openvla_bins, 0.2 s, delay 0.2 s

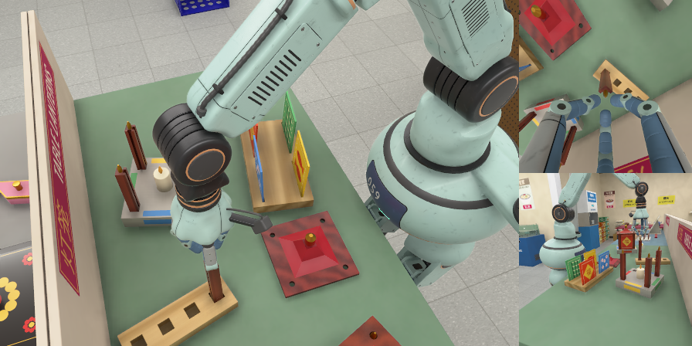R -85 124 698, -2 63 78, -72 53 -45, 18, tips 0 -17 146, 15 8 147, -14 8 147. Base. Camera 1630, 1 -62 -78

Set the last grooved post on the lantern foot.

128 130 130 128 128 128 32 128 128 128 128 128 128 128 128 128 128 128 128
